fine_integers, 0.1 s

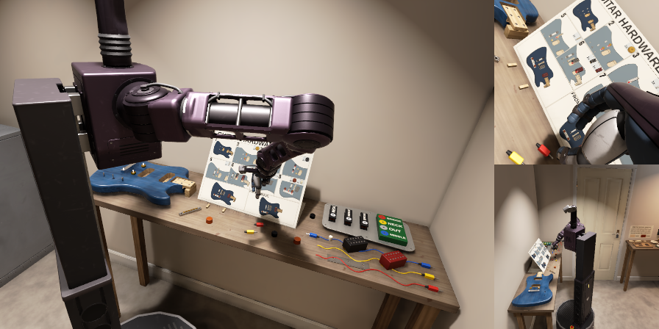R 411 -112 170, 0 0 -100, 50 87 0, 29, tips 13 19 104, 20 60 106, 5 60 105, -8 34 55, -18 32 50. Base. Camera -102 -718 657, 55 71 -44, 81 -58 7
41063,-11151,17006,8090,30355,42,2863,1277,1875,10432,1985,5968,10559,538,6027,10500,-839,3403,5514,-1824,3239,4963,0,0,0

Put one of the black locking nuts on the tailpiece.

41078,-11151,17015,8091,30349,34,2871,1290,1860,10432,1983,5975,10557,535,6034,10497,-842,3400,5457,-1806,3240,4971,125,-173,-330
